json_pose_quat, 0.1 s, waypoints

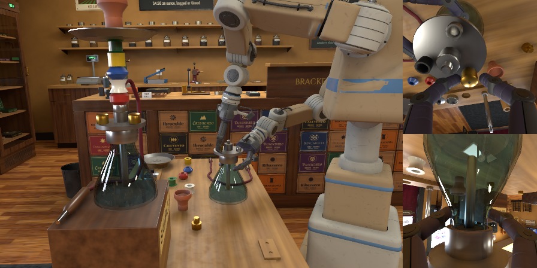R 402 138 120, 30 83 -46, -94 34 0, 49, tips 0 -33 145, 0 32 146. L 422 176 201, 22 8 -97, -32 95 0, 26, tips 0 22 145, 0 -20 146. Base. Camera -4 1048 462, 48 -85 -22, -87 -49 -1
{"right": {"position": [0.402, 0.138, 0.120], "rotation": [0.424, -0.491, 0.701, 0.297], "gripper": 0.049, "thumb": [0.000, -0.033, 0.145], "index": [0.000, 0.032, 0.146]}, "left": {"position": [0.422, 0.176, 0.201], "rotation": [0.118, -0.159, 0.980, 0.020], "gripper": 0.026, "thumb": [0.000, 0.022, 0.145], "index": [0.000, -0.020, 0.146]}, "base": [0.000, 0.000, 0.000]}

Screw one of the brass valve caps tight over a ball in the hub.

{"right": {"position": [0.402, 0.138, 0.117], "rotation": [0.424, -0.486, 0.706, 0.293], "gripper": 0.035, "thumb": [0.000, -0.009, 0.138], "index": [0.000, -0.002, 0.134]}, "left": {"gripper": 0.025, "thumb": [0.000, 0.021, 0.145], "index": [0.000, -0.019, 0.146]}}
